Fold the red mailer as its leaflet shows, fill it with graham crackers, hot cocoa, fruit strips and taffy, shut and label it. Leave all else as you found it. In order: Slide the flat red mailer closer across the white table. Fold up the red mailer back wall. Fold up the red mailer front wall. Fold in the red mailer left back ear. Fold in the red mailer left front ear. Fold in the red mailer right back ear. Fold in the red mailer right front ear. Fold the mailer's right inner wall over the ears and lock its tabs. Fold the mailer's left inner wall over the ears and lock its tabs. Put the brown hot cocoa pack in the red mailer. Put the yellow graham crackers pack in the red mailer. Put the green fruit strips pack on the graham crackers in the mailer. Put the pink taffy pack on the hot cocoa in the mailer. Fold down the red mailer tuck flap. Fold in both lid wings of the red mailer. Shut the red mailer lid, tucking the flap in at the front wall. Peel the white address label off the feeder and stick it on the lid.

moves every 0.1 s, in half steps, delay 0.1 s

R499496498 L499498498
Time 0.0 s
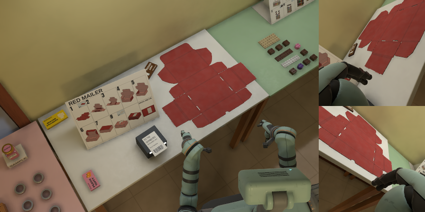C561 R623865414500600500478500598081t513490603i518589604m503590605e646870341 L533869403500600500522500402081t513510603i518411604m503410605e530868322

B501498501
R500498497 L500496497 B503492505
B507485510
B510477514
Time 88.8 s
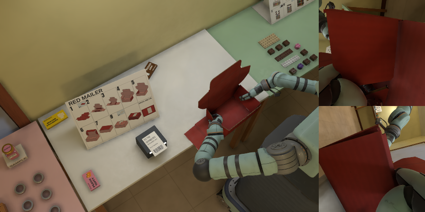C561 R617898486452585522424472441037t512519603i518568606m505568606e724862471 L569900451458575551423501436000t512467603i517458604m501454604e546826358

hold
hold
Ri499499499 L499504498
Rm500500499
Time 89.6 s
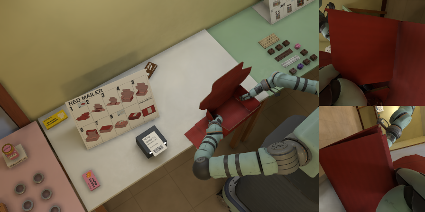C561 R617898486454585524423475441037t512519604i518569605m504567605e723862471 L568901451459576551423501437000t512467603i517458604m504455604e545826359

R494498502511498485500t500504500m500499500 Lm499510494
R498498501503498495500i500501499m500500501
R503498503495498504500t500503500m500500501
R505498503492500509500t500503500i500501500m500499500
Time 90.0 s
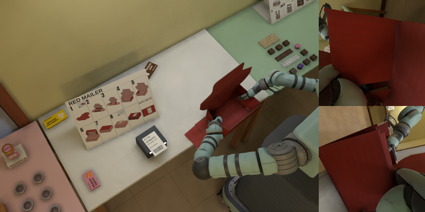C561 R616898487459587527423483438034t513523604i518570605m504568606e721861474 L568901451459576550423501436000t512467603i517458604m507456604e545825359

R505498503492500512500t500503500m500499499
R505496503492500512500
R505496503492500509500t500502500i500501500m500499500
R504498502495500507500t500503500m500499500
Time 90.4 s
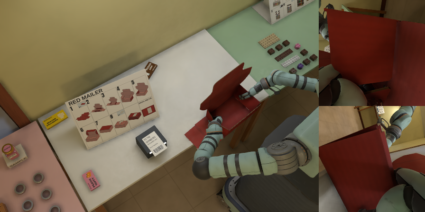C561 R617898488452585522425473439032t513526604i518571606m504570605e723861473 L568901451459576550423501436000t512467603i517458604m507456603e545825359

Rm500499500
Rt500503500
Rt500503500m500499500
Rt500503500 Lt505474486m497511494
Rt500499500
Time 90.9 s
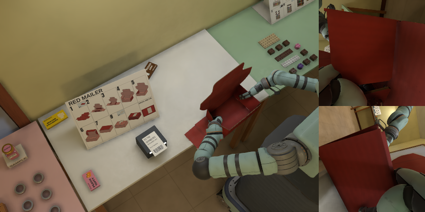C561 R617898488450584520426471440030t513529605i518572606m504571606e724861473 L568901451459576550423501436000t512467603i517458604m507456603e545825359

Rt501510496i500492500m500494499
Rt503522489i499483498m500490497
Rt504530483i499477496m500487496
Rt504526485i499483496
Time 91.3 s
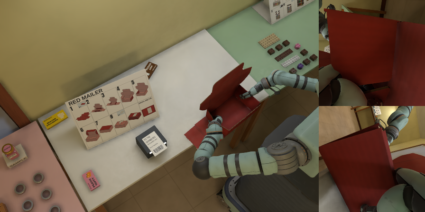C561 R617898488450584521426471440017t513534602i517563605m504565604e724861473 L568901451459576550423501436000t513467603i517458604m505456604e545825359

Rt504528485i500488497m500493499
Rt504529484
Rt505530484 Lt506474486
Rt505529483
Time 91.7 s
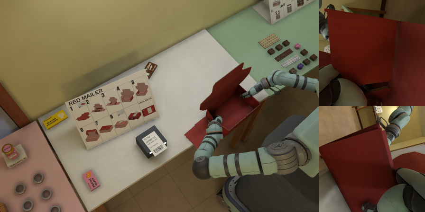C561 R617898489452585522424473441007t512537602i517555603m504557603e724861473 L568901451459576550423501436000t513467603i517458604m505456604e545825359

hold
R501494494497496505500
R499494496492496509500
R500494497489496515500
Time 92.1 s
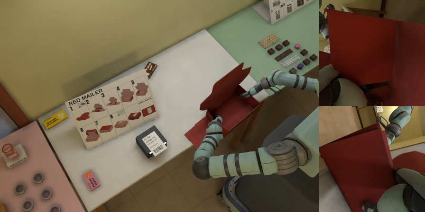C561 R617898489452585522424473441007t512537603i517555603m504557603e724861473 L568901451459576550423500436000t513467603i517458604m505456604e545825359

R500494497488494517500
R500494500487494519500
R500494500487494519500
R500494500487492519500
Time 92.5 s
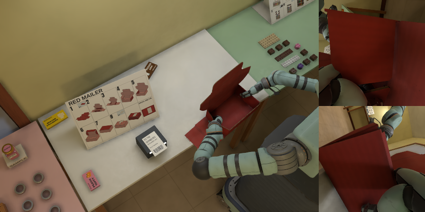C561 R617898489446582517426463443010t511534604i518556603m504558604e724861472 L568901450459576550423501436000t513467603i517458604m505456604e545825359

R502494499489492515500
R503496497492494512500
hold
hold
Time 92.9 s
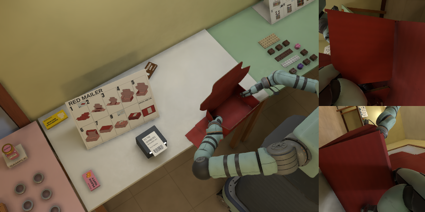C561 R616897489442581514428458445012t511533604i518556603m504559604e724862471 L568901450459576550423501436000t513467603i517458604m505456604e545825359

hold
Rt504520492i500496500m500498500
Rt500502500i500499500m500499500
Rt500499500i500501500m500501500
Rt500500499m500501499
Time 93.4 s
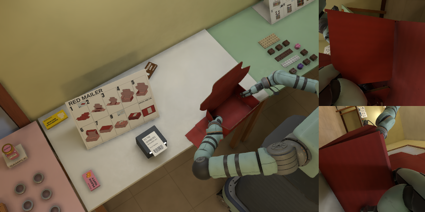C561 R616897489442580513429457444016t510530605i518558604m504560604e724862471 L568901450459576550423501436000t513467603i517458604m505456604e545825359

Lt507473486
Ri500499499
R500500500503496497500
R497500500513496487500
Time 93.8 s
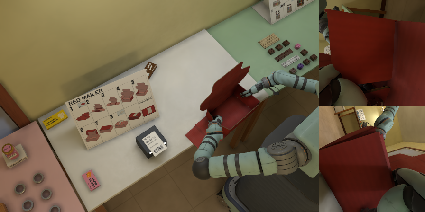C561 R616897489440579511430456444020t510528604i518560604m504562604e724863471 L568901451459576550423501436000t513467603i517458604m505456604e545825359

R494500499519496479500t503502500i500502502m500502502
R492502499522496476500t503505498i500500501m500500501
R492500499522496476500t503510497i500495500m500498500
R492500499521496475500t502512496i500492499m500496499
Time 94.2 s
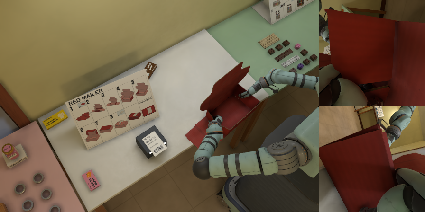C561 R616898489453586522427476436020t512530604i518562605m504563605e722859476 L568901451459576550423500436000t514467603i517458604m505456604e545825359

R493500501516498479500t502517493i500488497m500495498
R497500500508500491500t503525488i499483495m500492498
R499500498500500500500t503524487i499485495m500493498
R502500499498500504500t503523488i499485495m500494499
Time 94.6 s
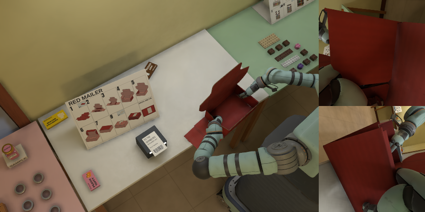C561 R615898490463588529425490434005t512538602i517554603m504556603e718858480 L568901451459576550423500436000t514467603i517457604m505457604e545825359

R502500499498500504500t504524487i500484494m500494498
hold
R502500499498498504500t504524486i499483493m500493498
R502500499495498507500
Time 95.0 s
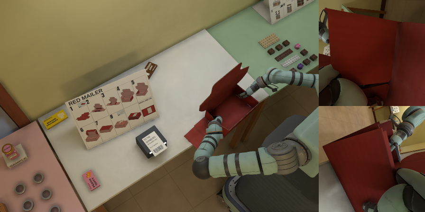C561 R615898490461588528425488435004t512538602i518553604m503555603e719858480 L568901451459576550423500436000t514467603i517457604m505456604e545825359

R503500500492500509500
R504498502492500512500
R504498502490498513500
R504498502490498513500t504524487i501483493m501492497
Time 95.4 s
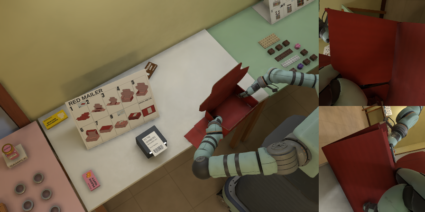C561 R615898490456587523426480436004t511538602i516553604m503555604e720858479 L568901451459576550423500436000t514467603i517457604m505456604e545825359

R505498503492500512500
hold
hold
hold
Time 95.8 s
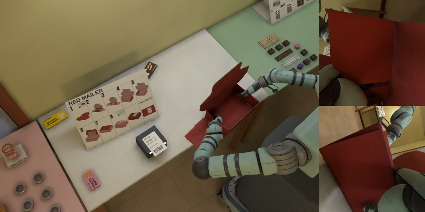C561 R615898490453586520426474437004t510537603i516552603m504555604e721858478 L568901451459576550423501436000t514467603i517457604m505456604e545825359

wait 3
Lt505474486
hold
hold
R497498500505494496500t503522489i501486495m500494497
R493498501513492487500t502518491i501489496m500495497
R492500499516494484500t502515494i500491497m500496498
